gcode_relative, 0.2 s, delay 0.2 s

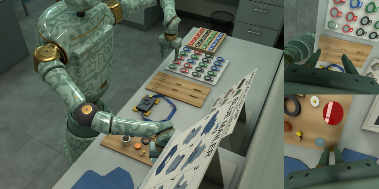R 626 -258 28, 0 0 -100, 88 47 0, 17. L 393 285 152, 0 0 -100, 100 -1 0, 68. Base. Camera 898 -881 1049, -37 63 -68, 87 49 -2

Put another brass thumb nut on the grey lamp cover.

T1 G91 G1 X-10.7 Y10.2 Z12.8 A0.3 B-0.3 C7.0 S8.9
